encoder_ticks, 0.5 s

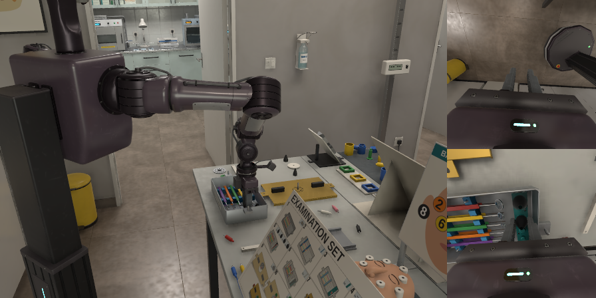R joints 87 59 -122 99 -59 -7 -9, 416 -327 44, -3 -3 -100, -67 -74 4, 25. L joints 104 63 -118 101 -73 2 82, 458 345 164, 0 1 -100, -70 -71 -1, 24. Torso joints 855. Base. Camera -527 -892 709, 76 53 -38, 56 -83 -3
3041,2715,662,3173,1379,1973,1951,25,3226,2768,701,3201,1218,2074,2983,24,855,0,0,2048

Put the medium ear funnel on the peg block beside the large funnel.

3023,2708,660,3156,1398,1975,1942,0,3226,2768,701,3201,1218,2074,2983,24,855,0,0,2048
